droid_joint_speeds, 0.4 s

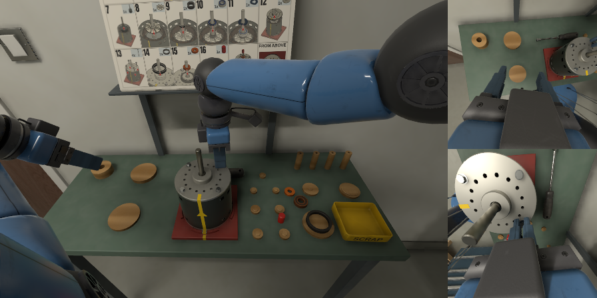R joints -40 39 42 0 -81 -52, 511 149 939, 0 0 -100, 100 4 0, 9. L joints 48 4 103 33 -93 -64, 454 445 1026, 53 -22 -82, -39 -92 0, 66. Torso joints 844. Base. Camera 105 140 1314, 77 -1 -64, -5 -100 -5

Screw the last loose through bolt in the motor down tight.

[0.00, 0.01, -0.01, 0.00, 0.00, 2.10, 1.00, 0.00, 0.00, 0.00, 0.00, 0.00, 0.00, 0.30, 0.000, 0.000, 0.000, 0.000]
